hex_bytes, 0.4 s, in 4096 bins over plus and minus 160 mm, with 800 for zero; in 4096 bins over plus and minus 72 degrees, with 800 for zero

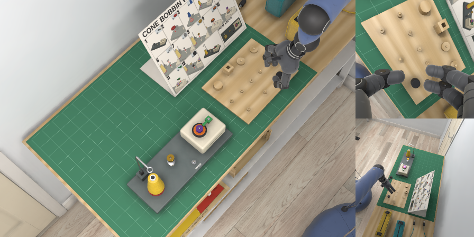R 257 1418 846, -26 95 15, -20 -21 96, 35, tips 0 -29 159, 15 28 160, -15 28 161. Base. Camera 2366, -5 90 43, 100 6 0

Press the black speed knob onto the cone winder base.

5BB8A099C8FE6EF88AC59800800800800800800800800800800800800
